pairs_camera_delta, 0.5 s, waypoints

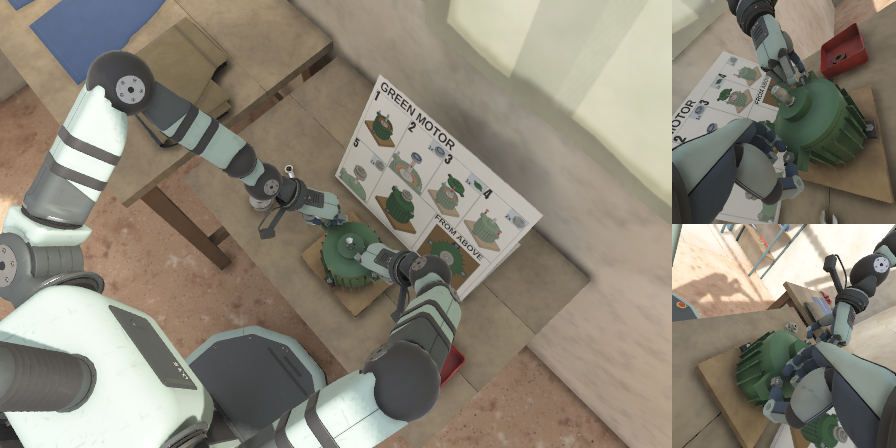R 80 97 1041, 4 31 95, -80 -56 22, 11, tips 14 23 90, 15 56 91, 6 36 62, -8 34 56. L -19 -2 1084, 11 36 93, -99 0 12, 10, tips 14 -23 91, 15 -55 91, 6 -36 62, -8 -34 55. Base. Camera 1136, -8 -34 -94

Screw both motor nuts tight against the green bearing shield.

R: position x=-1 y=+3 z=+1 rotation rx=-3.9 ry=-13.9 rz=-38.7 grip=-4 thumb thumb_x=+0 thumb_y=+4 thumb_z=+0 index index_x=+0 index_y=-4 index_z=+0 middle middle_x=+0 middle_y=+1 middle_z=-1 ring ring_x=+0 ring_y=+0 ring_z=+0 | L: position x=-1 y=+0 z=+1 rotation rx=-2.8 ry=-18.1 rz=-48.2 grip=-4 thumb thumb_x=+1 thumb_y=-4 thumb_z=+0 index index_x=+0 index_y=+3 index_z=+1 middle middle_x=+0 middle_y=+0 middle_z=+0 ring ring_x=+0 ring_y=+0 ring_z=+0 | base forward=+0 left=+0 turn_left=+0.0
